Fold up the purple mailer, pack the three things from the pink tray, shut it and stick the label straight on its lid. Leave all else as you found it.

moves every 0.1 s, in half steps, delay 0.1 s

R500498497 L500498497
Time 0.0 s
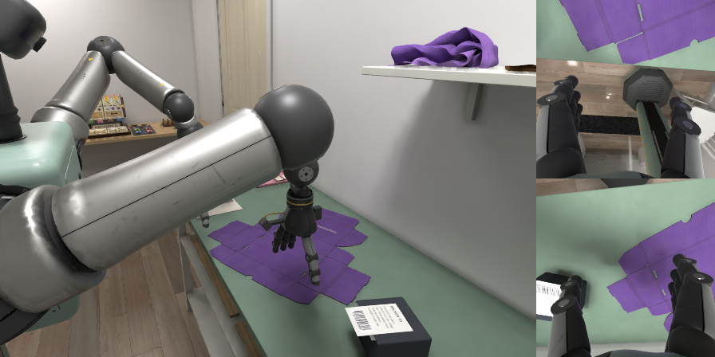C522 R516618415500600500457500590126t500425645i523574647m500574647r477574647e505523343 L448611467500600500544500410126t500576645i523426647m500426647r477426647e386503491

R500496497 L500496497
R500488497e500492503 L498488499e506490499
R498478496e500482503 L498478499e504480501
R498470496e500474503 L498470496e506472499
R498464496e500468503 L498462496e506466499
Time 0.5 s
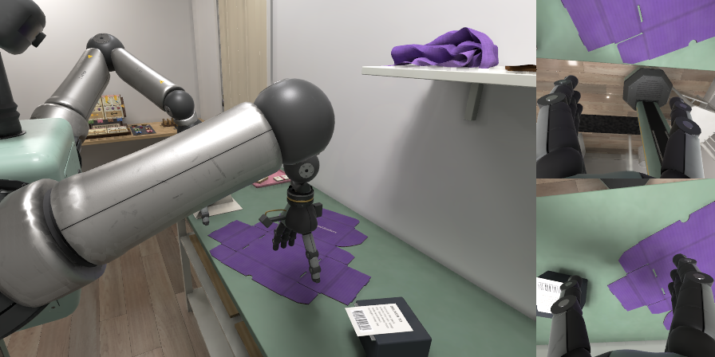C522 R516616414499600500457500590126t500425645i523574647m500574647r477574647e505520343 L448609467500600500544500410126t500576645i523426647m500426647r477426647e386500491

R498454499e498460503 L500454497e503458500
R498446499e498456503 L500446497e500454497
R500452497e499458502 L497452498e501456498
R500456497e500460503 L497456498e506458499
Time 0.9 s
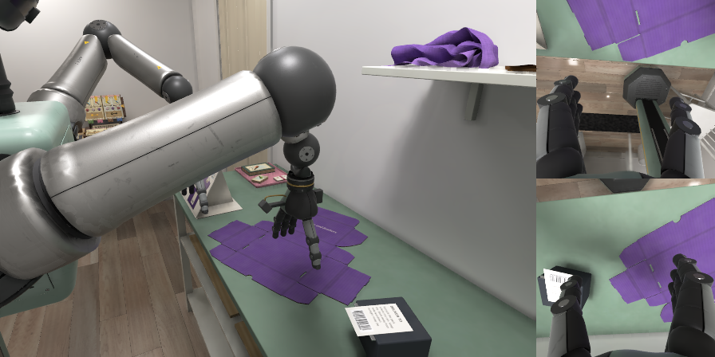C522 R516607415499600500457500590126t500425645i523574647m500574647r477574647e505511343 L448601467500600500544500410126t500576645i523426647m500426647r477426647e386491491

R498460496e500462503 L500458497e507460500
R500458497e500460503 L500456497e506458499
R500456497e500460503 L498456496e506458499
R497454498e499458504 L498454496e506458499
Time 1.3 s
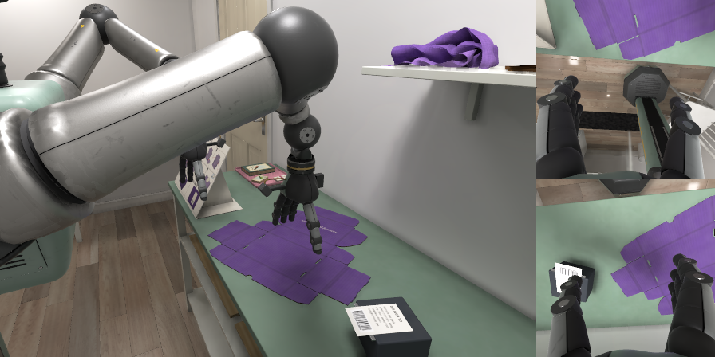C522 R516597414499600500457500590126t500425645i523574647m500574647r477574647e505502343 L448590467500600500544500410126t500576645i523426647m500426647r477426647e386482491

R498454496e499458504 L500454497e506458499
R500460497e500462503 L500460497e506460499
R500458497e500462503 L500458497e506460499
R498460496e500462503 L498460496e506460499
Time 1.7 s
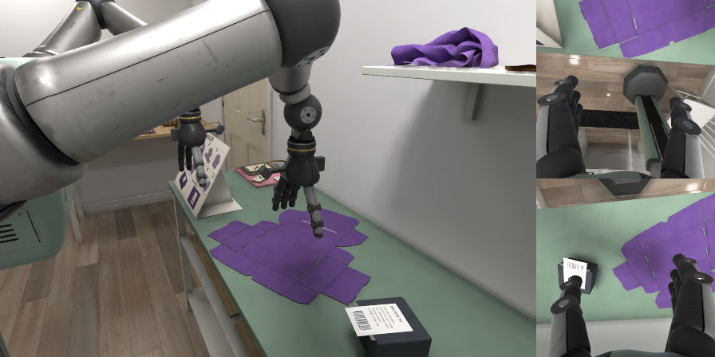C522 R516587415500600500457500590126t500425645i523574647m500574647r477574647e505492343 L448580467501600500544500410126t500576645i523426647m500426647r477426647e386473491

R498458496e500462503 L500458497e506460499
R498460496e499464504 L497460498e506462499
R500460497e499464504 L497458498e504462501
R498458499e499462504 L500458497e506460499
